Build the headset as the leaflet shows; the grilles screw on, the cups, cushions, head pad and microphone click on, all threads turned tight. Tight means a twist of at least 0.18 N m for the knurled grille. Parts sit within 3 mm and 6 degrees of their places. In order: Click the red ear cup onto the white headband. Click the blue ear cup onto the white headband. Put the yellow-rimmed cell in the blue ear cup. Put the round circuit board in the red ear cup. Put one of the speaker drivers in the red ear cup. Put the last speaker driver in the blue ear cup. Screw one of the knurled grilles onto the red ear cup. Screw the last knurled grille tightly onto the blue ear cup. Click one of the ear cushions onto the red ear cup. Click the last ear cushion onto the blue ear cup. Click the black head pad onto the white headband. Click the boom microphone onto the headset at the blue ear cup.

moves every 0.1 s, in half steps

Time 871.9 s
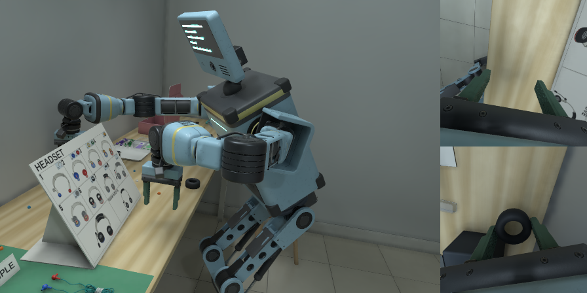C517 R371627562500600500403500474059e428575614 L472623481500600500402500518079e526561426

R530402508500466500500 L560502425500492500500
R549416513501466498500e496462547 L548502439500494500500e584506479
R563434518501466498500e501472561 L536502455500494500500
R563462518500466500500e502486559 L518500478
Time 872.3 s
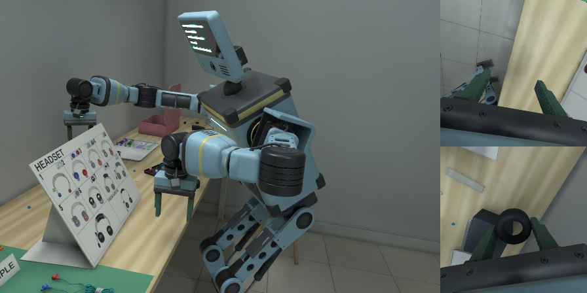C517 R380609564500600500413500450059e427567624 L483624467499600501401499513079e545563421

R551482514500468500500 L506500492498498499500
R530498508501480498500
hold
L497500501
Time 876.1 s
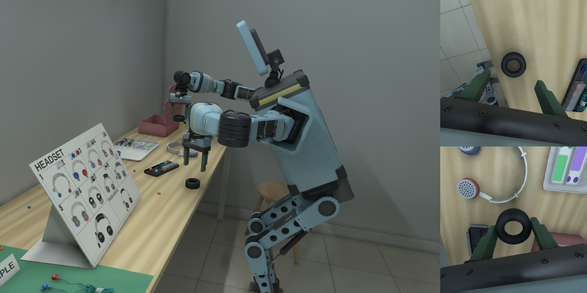C517 R459609701500600500401500484059e523569741 L489624570500600500420500560079e520563499

R571542488
R580548484
R582550483e539526539
R579550486e535520533
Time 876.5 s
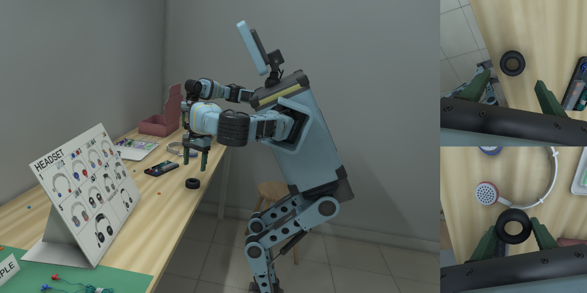C517 R475619698499600500401499485059e531575750 L489624570500600500420500560079e520563499

R573546487499502497500
R559536489
R542526492
R521514495
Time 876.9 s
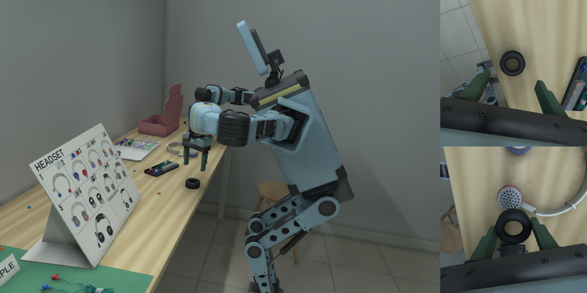C517 R488627696500600500401500486059e537579754 L489624570500600500420500560079e520563499

R505506498
hold
hold
R498510481
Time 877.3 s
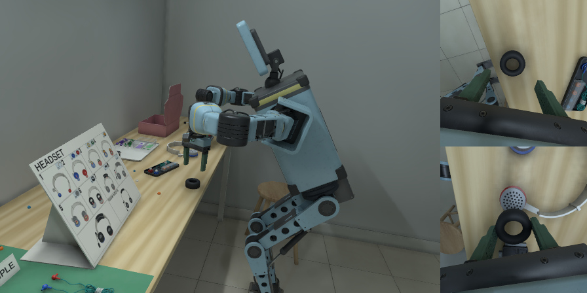C517 R489628695500600500401500486059e537579754 L489624570500600500420500560079e520563499

R498522463
R497528461
R497526470
R500524482
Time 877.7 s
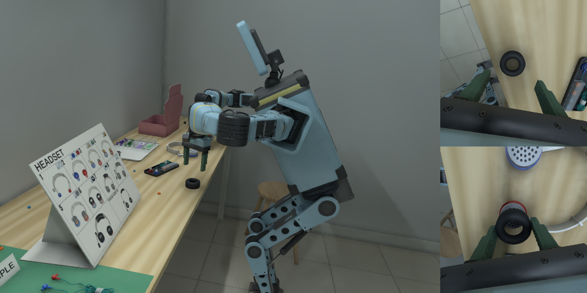C517 R488633688500600500401500486059e533582750 L489624570500600500420500560079e520563499

R502520492
R499516497
R498512499
R500508500
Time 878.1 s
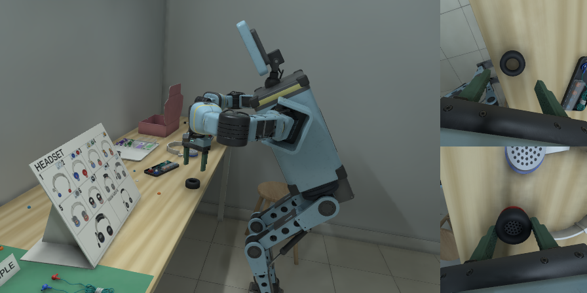C517 R488637687500600500401500486059e533584749 L489624570500600500420500560079e520563499

hold
hold
hold
R500506500
R500514500
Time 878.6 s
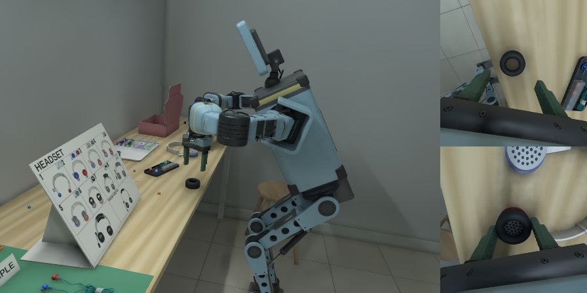C517 R488637687500600500401500486059e533585749 L489624570500600500420500560079e520563499

R500518500e500502500
R500520500e500502500
R500528500
R500536500
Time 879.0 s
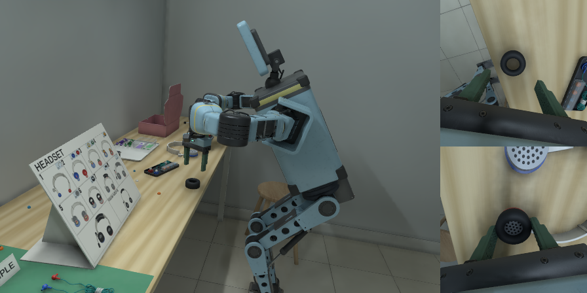C517 R488639687500600500401500486059e533584750 L489624570500600500420500560079e520563499

R500536500
hold
hold
hold
R500518500
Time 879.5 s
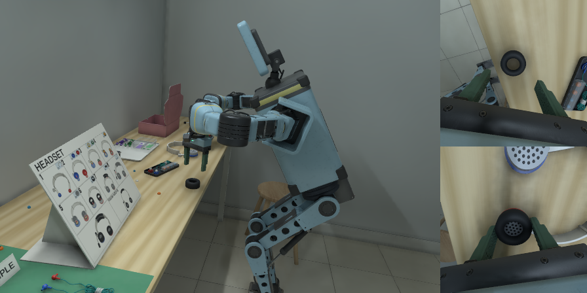C517 R488639687499600500401499486059e533585749 L490624570500600500420500560079e520563499

R500506500
R500498500
R500492500
hold
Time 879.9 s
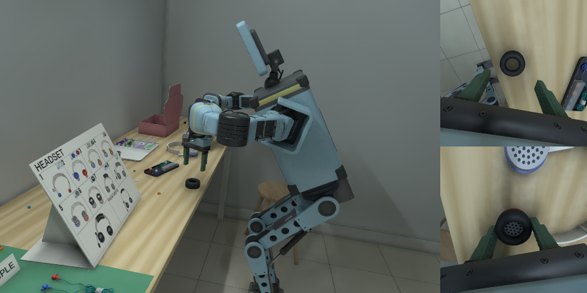C517 R488639687500600500401500486059e533585749 L489624570500600500420500560079e520563499

R500494500
hold
hold
hold
R500504500
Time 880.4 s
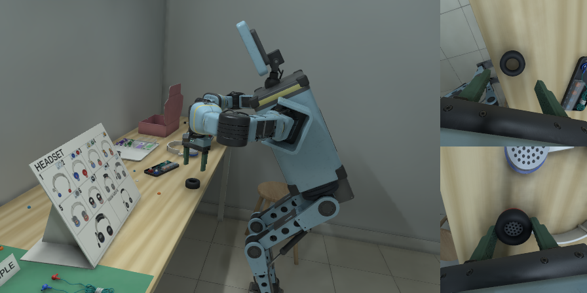C517 R488638687500600500401500486059e533584749 L489624570500600500420500560079e520563499

R500508500
R500508500
hold
hold
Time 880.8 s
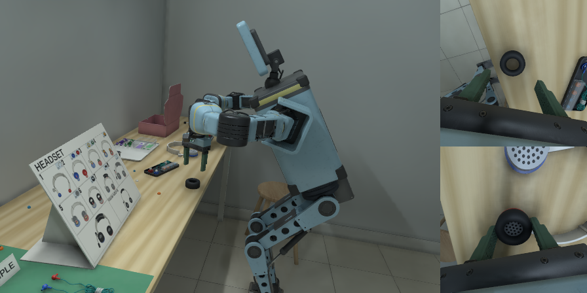C517 R488639687500600500401500486059e533585750 L489624570500600500420500560079e520563499

R500500500500500500511
hold
hold
hold
R500492500 L499500497
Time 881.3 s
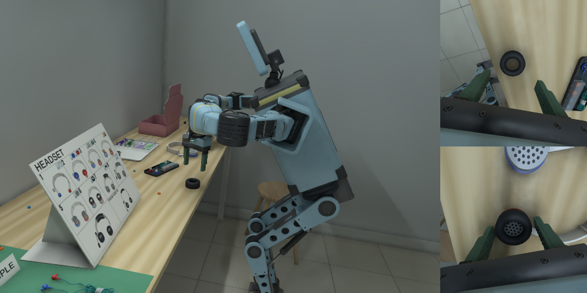C517 R488639687500600500401500486070e533585750 L489624570500600500420500560079e520563499

R500476500 L496500489
R500458500500490500500 L497500487
R501444498500470500500 L499500493
R500444500500456500500e494466499
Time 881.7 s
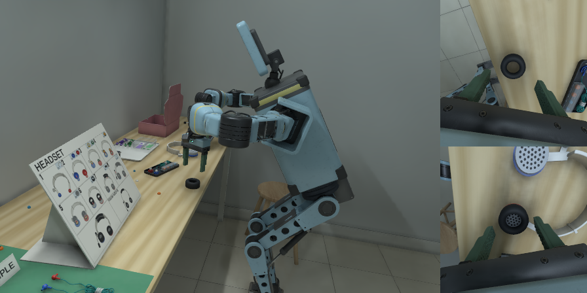C517 R488629687500600500404500472070e533581750 L489624568500600500420500560079e521563498

R500454500500450500500
R500470500500462500500
R500486500500482500500
hold
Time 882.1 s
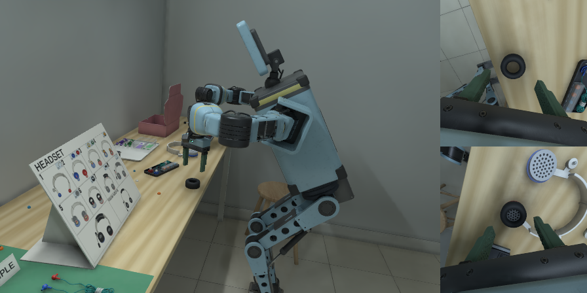C517 R488624687500600500413500451070e532577750 L489624568500600500420500560079e521563498

hold
L500518500
L502538501
L502554501
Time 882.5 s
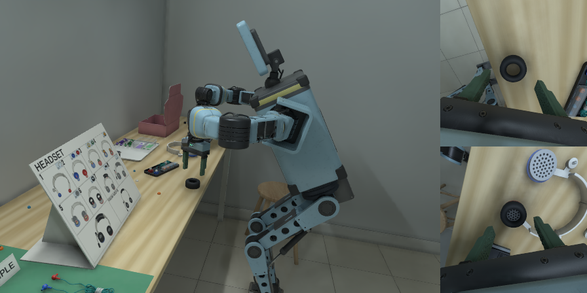C517 R488624687500600500413500452070e532577750 L489629568500600500420500560079e521564498

L502560501
L501554498
L501540498
L500526500
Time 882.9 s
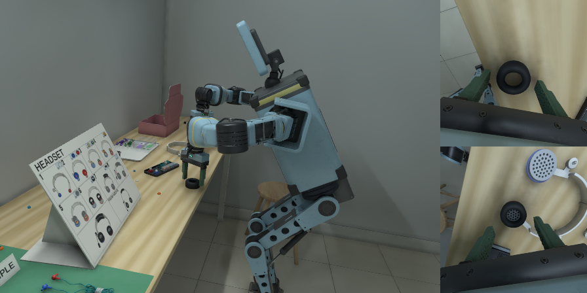C517 R488624687500600500412500452070e532577750 L489639568500600500420500560079e519568499

L500516500e496498503
L500508500
L500502500
hold
hold
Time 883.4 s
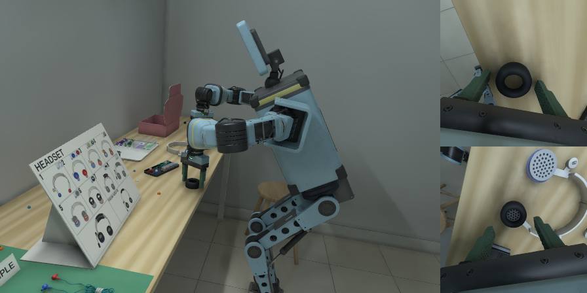C517 R488624687500600500412500452070e532577750 L489641568500600500420500560079e519568499

R500500500500500500474 L500500500500498500460
L500500500500498500460
L500500500500500500460
L500500500500500500460
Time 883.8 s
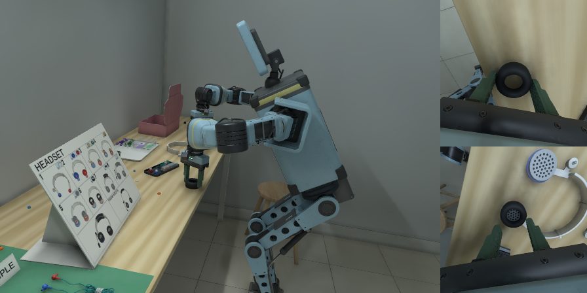C517 R488624687500600500412500452044e532577750 L489641568500600500420500560059e519568499

L500500500500500500490
L500500500500500500490
R500500504500498500500 L500496500500500500490
R498500521500492500500 L500474500
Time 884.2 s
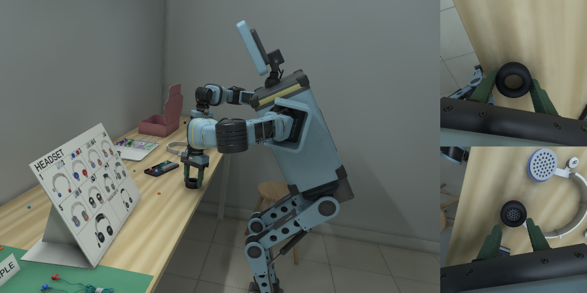C517 R488624688500600500413500450044e532577750 L489640568500600500420500560059e519568499

R497500546500486500500 L498448504
R496500572502484501500 L499430524501504498500
R494500589502484501500 L499424547501506498500
R493500599500484500500 L496442576498508499500e442464554
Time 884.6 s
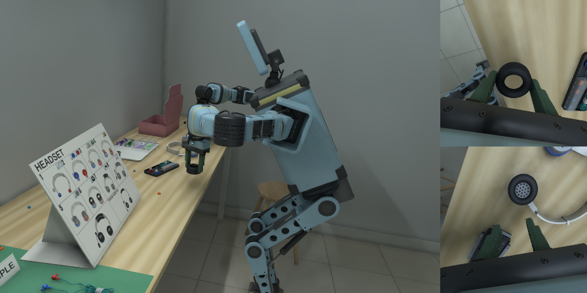C517 R487624704500600500420500440044e540577757 L489625575500600500422500562059e517564501

R493500604500484500500e555488538 L496470598498508499500e424468576
R491500603500484500500 L497490610500508500500e421478590
R491498603500484500500 L496498612502508501500e429488594
R494500602502484501500 L496500612500508500500e435492599
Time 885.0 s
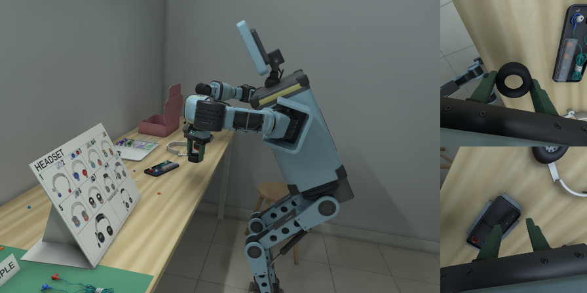C517 R486624726500600500427500431044e551575764 L488623599500600500426500567059e500558520

R494500602502484501500 L496500612500508500500e443496606
R493500604502484501500 L497500614502508501500e453494608
R491498603500482500500 L496500612502506501500
R491498603500482500500 L496500612502506501500
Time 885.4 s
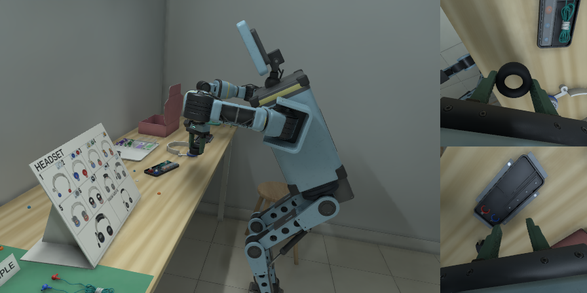C517 R485624749500600499437500422044e558574767 L487623623500600499429501571059e490557544

R492500601502484501500 L496502612500508500500
R494500602502484501500 L496502612500508500500
R494500602502484501500 L496502612502508501500
R493500599502482501500 L496508607502508501500e503504602
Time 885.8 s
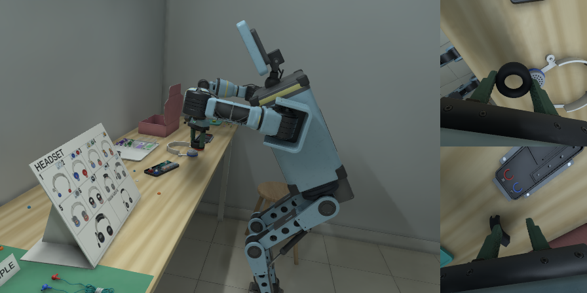C517 R484624771500600500447500416044e560574768 L487624648501600500434501575059e487559568

R492498592502482501500 L495514600502508501500
R492498574502484501500 L496518581502508501500
R496500554502484501500 L496520556502506501500
R498500526 L497514528
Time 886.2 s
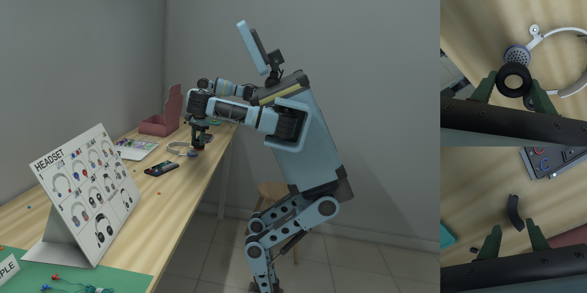C517 R483624786500600500457500410044e557574767 L486627663501600500438500578059e489562586

L498504508499502502500
hold
L499500497500500500500
L497502496
